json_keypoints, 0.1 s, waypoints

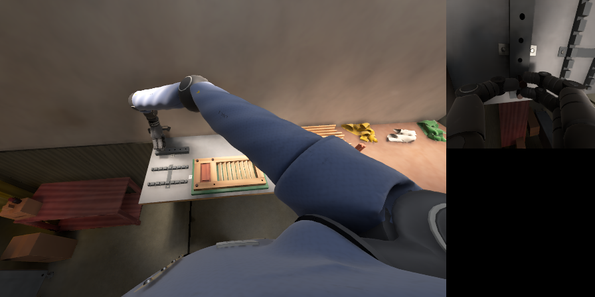R 863 207 54, -20 4 -98, -96 18 21, 2, tips 0 -14 159, 15 12 160, -15 10 160. Base. Head -15 50. Camera 134 -20 837, 61 -17 -78, -26 -97 0
{"arm": {"points": [887.6, 202.9, 171.8, 874.0, 205.3, 52.1, 852.4, 209.3, 56.7], "thumb": [0.0, -13.9, 158.5], "index": [15.2, 12.2, 160.0], "middle": [-15.2, 10.0, 159.5]}, "base": [0.0, 0.0, 0.000], "head": [-0.264, 0.881]}

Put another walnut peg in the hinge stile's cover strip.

{"arm": {"points": [875.6, 196.3, 203.8, 860.8, 198.8, 84.4, 841.6, 202.2, 88.5], "thumb": [0.0, -10.8, 156.5], "index": [15.2, 10.7, 159.7], "middle": [-15.2, 8.1, 158.7]}, "base": [0.0, -0.1, -0.001], "head": [-0.257, 0.884]}
